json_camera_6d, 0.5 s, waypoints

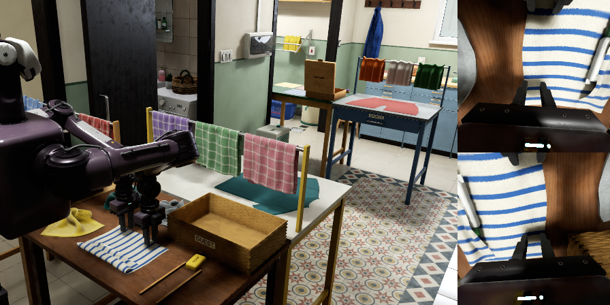R -282 316 1479, -3 94 34, 61 -25 75, 26. L -389 284 1558, -3 94 34, -60 26 -75, 26. Base. Camera 839, 3 -94 -34
{"right": {"position": [-0.282, 0.316, 1.479], "rotation": [-0.792, -0.230, 0.566, 0.610, -0.251, 0.751], "gripper": 0.026}, "left": {"position": [-0.389, 0.284, 1.558], "rotation": [0.796, 0.228, -0.561, -0.605, 0.257, -0.754], "gripper": 0.026}, "base": [0.000, 0.000, 0.000]}

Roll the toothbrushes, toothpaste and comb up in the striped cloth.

{"right": {"position": [-0.281, 0.328, 1.486], "rotation": [-0.792, -0.230, 0.566, 0.610, -0.251, 0.751], "gripper": 0.026}, "left": {"position": [-0.388, 0.295, 1.563], "rotation": [0.796, 0.228, -0.561, -0.605, 0.257, -0.754], "gripper": 0.026}, "base": [0.000, 0.000, 0.000]}
